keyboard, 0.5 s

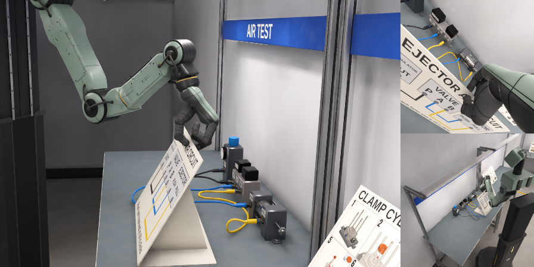R -24 324 1303, -34 89 -30, 91 39 11, 0, tips 22 45 128, 26 62 130, 8 53 85, -13 48 76. Base. Camera 565, 1 21 98, 100 -3 0

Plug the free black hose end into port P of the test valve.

> d1 w37 e1 thumb 0 1 -1 middle 0 0 -5 ring 0 1 -5
